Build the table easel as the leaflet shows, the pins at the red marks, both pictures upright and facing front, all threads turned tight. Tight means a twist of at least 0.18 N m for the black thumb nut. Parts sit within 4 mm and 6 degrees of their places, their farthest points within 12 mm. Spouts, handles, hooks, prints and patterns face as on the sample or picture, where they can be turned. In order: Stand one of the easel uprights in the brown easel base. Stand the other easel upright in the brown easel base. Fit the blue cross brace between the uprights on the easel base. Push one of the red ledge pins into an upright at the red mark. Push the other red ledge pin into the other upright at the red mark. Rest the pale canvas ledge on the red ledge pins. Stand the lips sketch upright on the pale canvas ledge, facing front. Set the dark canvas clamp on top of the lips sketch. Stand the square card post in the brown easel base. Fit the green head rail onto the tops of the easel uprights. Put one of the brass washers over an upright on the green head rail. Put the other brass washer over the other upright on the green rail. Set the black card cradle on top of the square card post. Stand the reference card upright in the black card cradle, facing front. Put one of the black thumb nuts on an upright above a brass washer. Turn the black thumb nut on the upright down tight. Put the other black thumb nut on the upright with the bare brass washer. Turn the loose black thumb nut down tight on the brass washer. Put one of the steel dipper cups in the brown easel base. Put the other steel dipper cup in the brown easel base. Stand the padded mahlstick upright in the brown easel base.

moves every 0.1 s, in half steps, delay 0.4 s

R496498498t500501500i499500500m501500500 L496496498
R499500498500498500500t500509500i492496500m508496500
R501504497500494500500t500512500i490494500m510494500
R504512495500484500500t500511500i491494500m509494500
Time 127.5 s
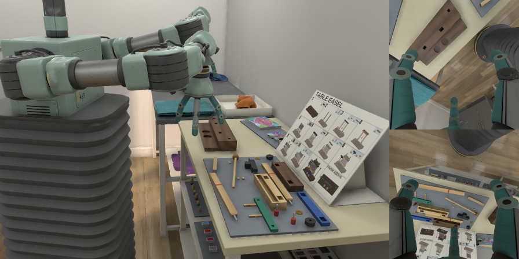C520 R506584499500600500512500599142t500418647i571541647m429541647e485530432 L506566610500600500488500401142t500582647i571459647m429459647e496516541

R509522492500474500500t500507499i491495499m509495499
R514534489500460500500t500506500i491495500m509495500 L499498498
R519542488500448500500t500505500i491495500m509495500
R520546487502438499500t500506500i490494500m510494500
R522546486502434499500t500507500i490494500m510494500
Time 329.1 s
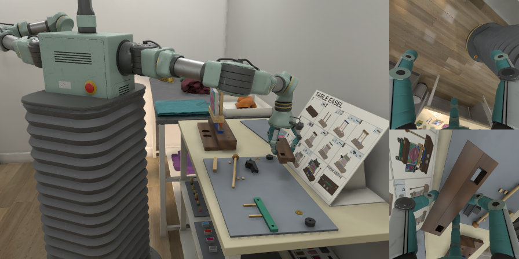C520 R581615532504600501401504514054t500459647i525520645m474520645e532544481 L349574650500600499595500467142t500582646i572459646m428459646e285531628

R473416629512612497500
R472422624513614499500
R472426620512614500500
R471428618513614501500
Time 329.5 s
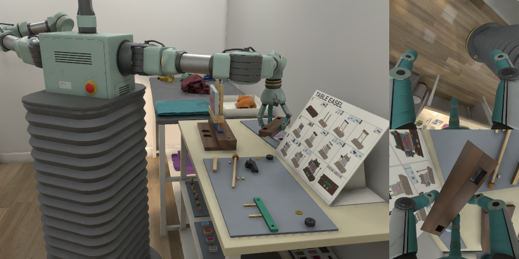C520 R578601554508600501423506563054t500459647i525520645m474520645e540538491 L349574650500600499595500467142t500582646i572459646m428459646e285532628

R468430617513616501500
R462432619512618504500e521492626 Le503500501
R457432622512624504500e513472629
R447430626511628507500e505448632
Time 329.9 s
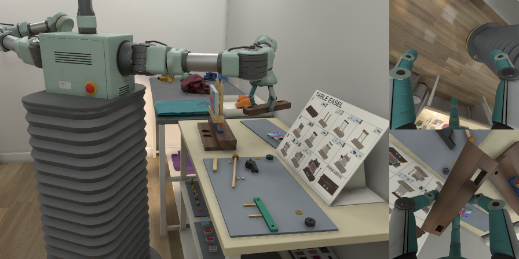C520 R574588575511599501475502597054t500459647i525520645m475520645e547538507 L349574650500600499595500467142t500582646i572459646m428459646e285532627

R437428632510634508500e497440637
R428434629508628509500
R421438621506620510500
R420448605504602510500
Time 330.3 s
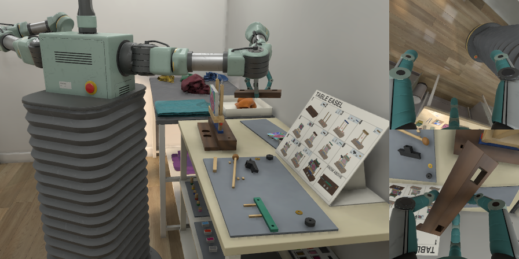C520 R569578594509600501537496593054t500459647i525520645m475520645e551538527 L349574650500600499595500467142t500582646i572459646m428459646e285532627

R426458585502580511500
R443470560500550507500
R460480537500526504500
R479488518
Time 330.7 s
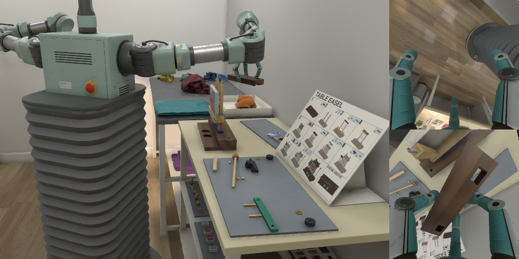C520 R559567616505600500589495545054t500459647i525520645m475520645e550528548 L349574650500600499595500467142t500582646i572459646m428459646e285532627

R489494505501502502500
hold
hold
R501498497
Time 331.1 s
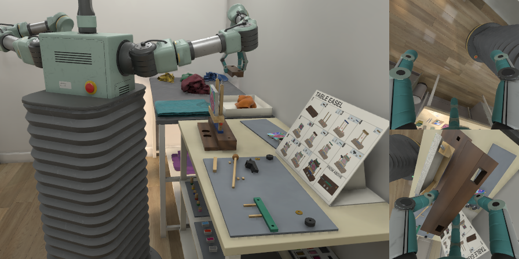C520 R548562628501600499600499510054t500459647i525520645m475520645e547521560 L349574650500600499595500467142t500582646i572459646m428459646e285532627

hold
hold
hold
hold
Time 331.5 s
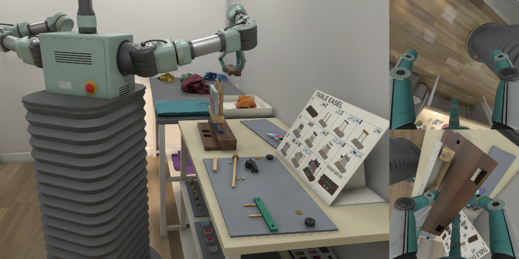C520 R547561629500600500600500509054t500459647i525520645m475520645e546520561 L349574650500600499595500467142t500582646i572459646m428459646e285532627

hold
hold
R500498496
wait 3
R481500496
R458502494501500502500
R425508491499500503500
R405514489
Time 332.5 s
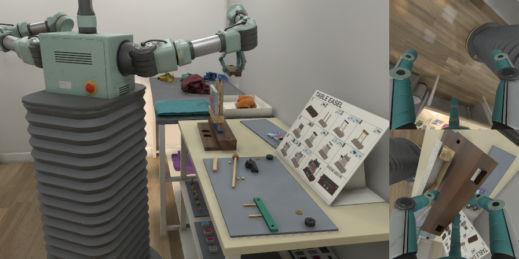C520 R547562629500600500600500509054t500459647i525520645m475520645e547521561 L349574650500600499595500467142t500582646i572459646m428459646e285532627

R415530490499500503500
R442546492
R475550494
R492544495
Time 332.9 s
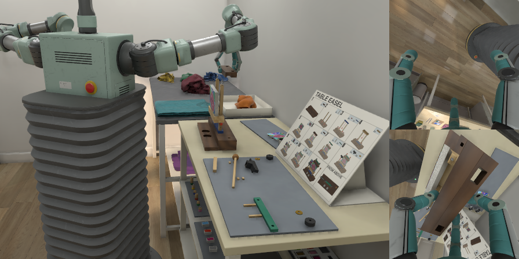C520 R540563629499600500600501509054t500459647i525520645m475520645e547520560 L349574650500600499595500467142t500582646i572459646m428459646e285532627

R499532498
R499524498
R499512498501500502500
hold
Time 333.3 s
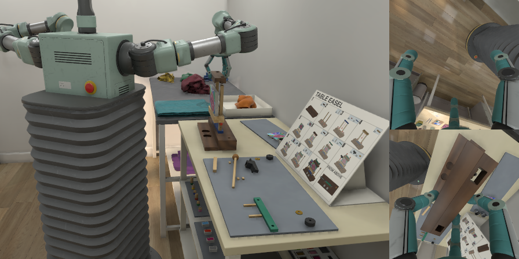C520 R531570628499600500600501509054t500459647i525520645m475520645e547522560 L349574650500600499595500467142t500582646i572459646m428459646e285532627

hold
hold
R501510497
R500520496e502520506
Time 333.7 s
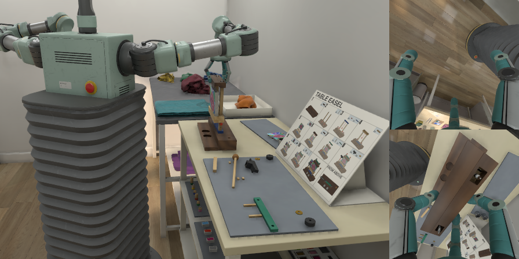C520 R531574628498600500600502509054t500459647i525520645m475520645e548525560 L349574650500600499595500467142t500582646i572459646m428459646e285532627

R500530496
R499530498
R499528498
R499522498
R498514497
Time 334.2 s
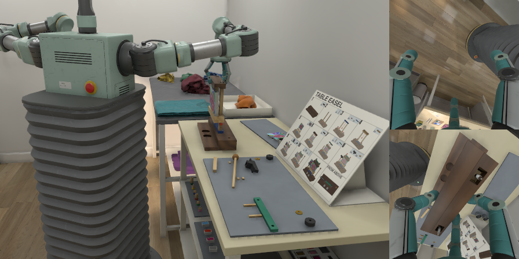C520 R531576628498600500600502509054t500459647i525520645m475520645e548526559 L349574650500600499595500467142t500582646i572459646m428459646e285532627

hold
Ri495490497
R501500497
hold
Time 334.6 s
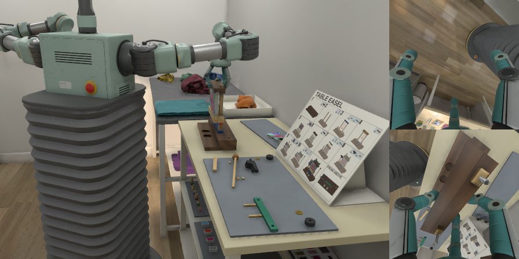C520 R531581628498600500600502509054t500459647i525520645m475520645e549530559 L349574650500600499595500467142t500582646i572459646m428459646e285532627

hold
Rt500508499i497495499m503495499
Rt500501500i500500501m500500501
Rt500499500i501501500m499501500
Rt500498500i503501500m497501500
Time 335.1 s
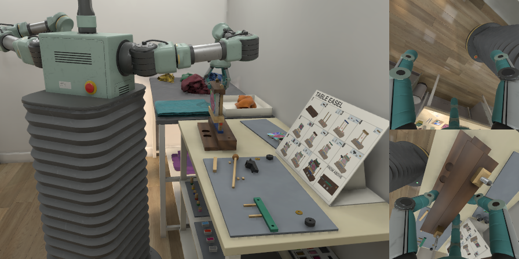C520 R531582628497600500600503509054t500458647i525520645m475520645e549530559 L349574650500600499595500467142t500582646i572459646m428459646e285532627

Rt500497500i504501500m496501500
Rt500494500i511504501m490503501
Ri511502501m490502501
Rt500499500m491501501
Rt500503500i505500501
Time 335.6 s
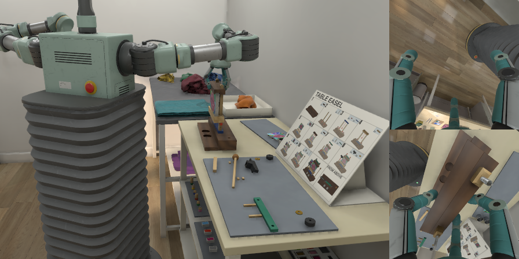C520 R531582628497600500600503509059t500456647i526521645m473521645e549530559 L349574650500600499595500467142t500582646i572459646m428459646e285532627

hold
Ri502500500
hold
hold
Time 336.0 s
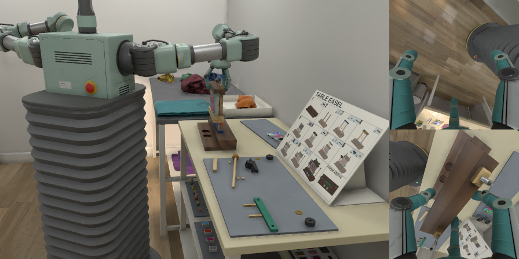C520 R531582628498600500600502509075t500452647i537523646m463523646e549530559 L349574650500600499595500467142t500582646i572459646m428459646e285532627

R499484498m499500500
R499466498
R499436498
R499412498
R499404498
R499410498499500498500
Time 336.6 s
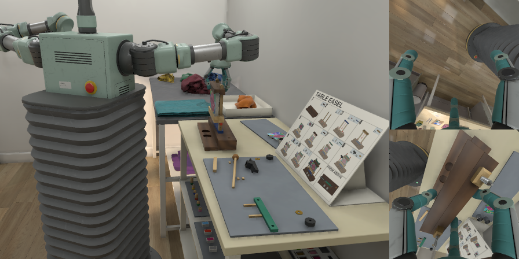C520 R531582628498600500600502509075t500454647i539523646m461523646e549530559 L349574650500600499595500467142t500582646i572459646m428459646e285532627

R499432498
R501452497
R501472497
hold
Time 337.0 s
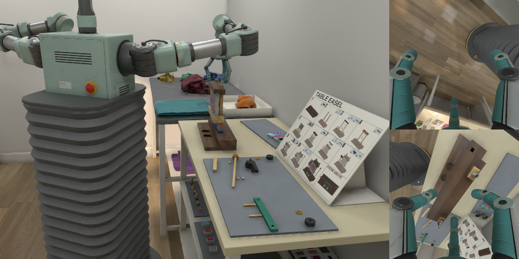C520 R531570628498600500600502509075t500454647i540523646m461523646e548524560 L349574650500600499595500467142t500582646i572459646m428459646e285532627

hold
hold
R499498498
hold
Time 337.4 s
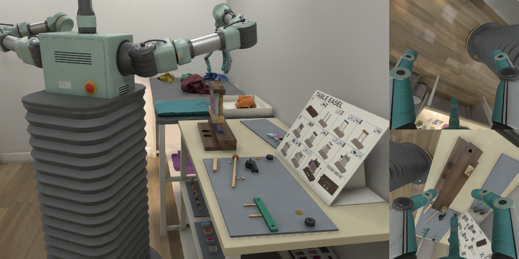C520 R531561628498600500600502509075t500454647i540523646m461523646e546518561 L349574650500600499595500467142t500582646i572459646m428459646e285532627

R507496493t500509499i493495500m507496500
R520490483502504499500t500512499i490494500m510494500
R544486460503508498500t500512500i490494500m510494500
R571484433507514496500t500511500i490494500m510494500
R589498408507518493500t500511500i490494500m510494500
R596520389509522492500t500507498i490494497m510494497
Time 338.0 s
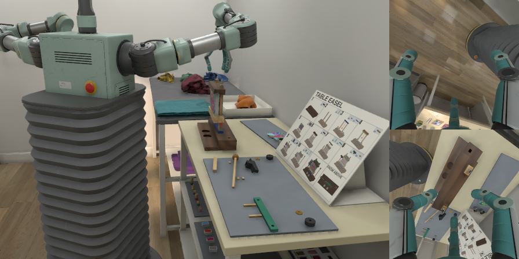C520 R531560628498600499600502509072t500456647i538522646m462522646e546518561 L349574650500600499595500467142t500582646i572459646m428459646e285532627

R581552382509522492500t500502500i498499500m502499500
R563580382507522493500t500505499i494496498m506497498
R537602387506518494500t500516494i481489491m518489491
R514614392502514496500t500503499i496498499m504498499
